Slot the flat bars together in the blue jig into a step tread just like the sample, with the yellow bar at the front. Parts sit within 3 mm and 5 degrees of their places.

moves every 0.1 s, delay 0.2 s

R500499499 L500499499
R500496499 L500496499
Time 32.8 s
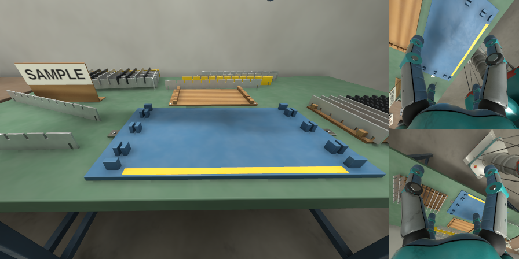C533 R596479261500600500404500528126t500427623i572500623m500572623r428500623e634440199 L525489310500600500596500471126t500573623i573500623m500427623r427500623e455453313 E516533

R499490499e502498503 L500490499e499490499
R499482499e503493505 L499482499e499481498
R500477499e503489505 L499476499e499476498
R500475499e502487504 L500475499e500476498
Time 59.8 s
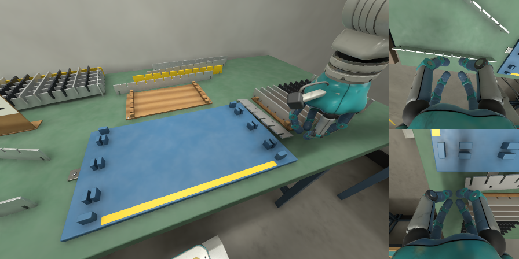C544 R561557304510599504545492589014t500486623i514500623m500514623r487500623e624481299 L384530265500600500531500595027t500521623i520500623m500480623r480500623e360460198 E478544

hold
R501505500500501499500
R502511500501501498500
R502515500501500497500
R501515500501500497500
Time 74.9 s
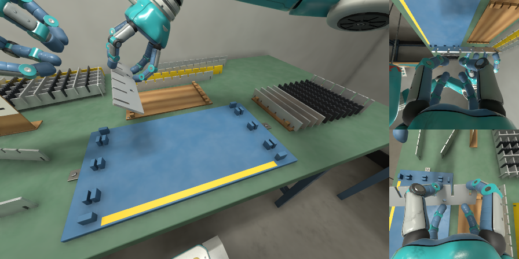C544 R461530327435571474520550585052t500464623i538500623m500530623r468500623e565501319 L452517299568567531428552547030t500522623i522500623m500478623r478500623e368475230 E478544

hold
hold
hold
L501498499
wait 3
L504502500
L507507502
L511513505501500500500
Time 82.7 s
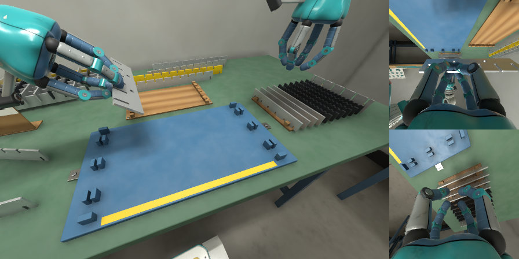C544 R557531334500600500578500562027t500480623i520500623m500520623r480500623e622471302 L465532305569565532429551548003t500507623i508500622m500491622r491500622e375484240 E478544

hold
L499497497499500502500
L497497494499500505500
L496500490498500509500
L494504486496500514500
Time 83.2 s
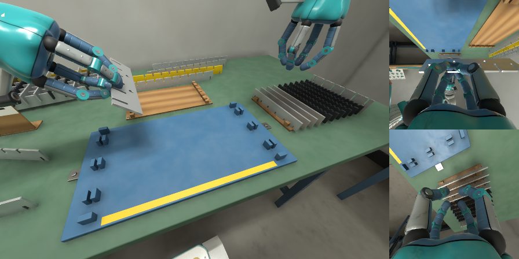C544 R556531334500600500578500562027t500480623i520500623m500520623r480500623e622471302 L465531304567567531428550548003t500507623i508500622m500491622r491500622e375483240 E478544

L491508482495500518500
L490511479494501521500
L489515476493501523500m499526480
L488517476492501525500m499526480
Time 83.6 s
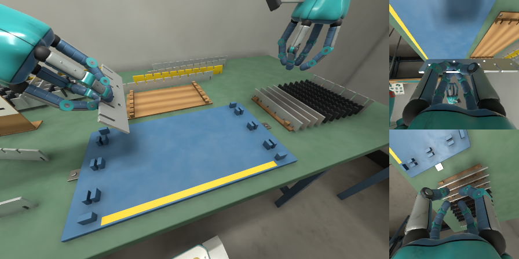C544 R556531334500600500578500562027t500480623i520500623m500520623r480500623e622471302 L461535298551582527419536546003t500507623i508500622m500491622r491500622e376477242 E478544

L488517476492501524500m499526480
L489517477493501522500m499526480e518489519
L491516481494501519500i475501480m499526480e518492518
L493513485495501516500m499526480e516499515
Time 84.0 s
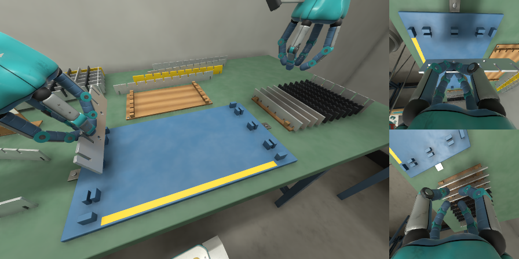C544 R556531334500600500578500562027t500480623i520500623m500520623r480500623e622471302 L455543288519597516411511544003t500507623i508500622m500491622r491500622e381471249 E478544

L495510489496500511500m499526480e513502511
L497508492498500507500m499526480e508502507
L499503496499500504500m499526480e505503504
L500500498m499526480e500500501
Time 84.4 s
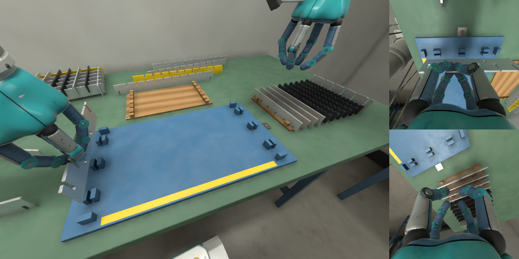C544 R556531334500600500578500562027t500480623i520500623m500520623r480500623e622471302 L451549282499600509411495545003t500507623i508500622m500491622r491500622e387469255 E478544

Lm499526480
Lm499526480
Lm499526480
Lm499526480
